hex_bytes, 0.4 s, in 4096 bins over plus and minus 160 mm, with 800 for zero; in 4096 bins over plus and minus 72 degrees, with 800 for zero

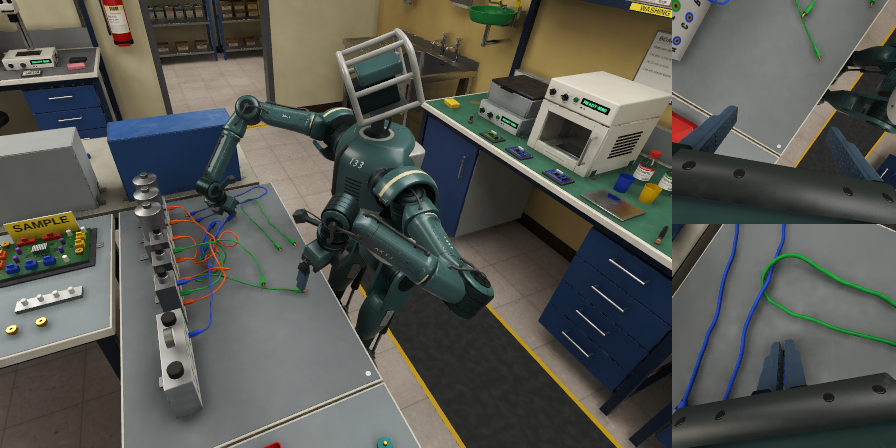R -374 919 1206, 18 86 47, 93 0 -36, 4. L -14 648 633, -18 97 19, 71 -1 70, 110. Base. Camera 940, 2 62 78, 100 -3 0

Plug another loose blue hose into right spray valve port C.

7BB8067F28198007E3BDC800800800800800800000800800800
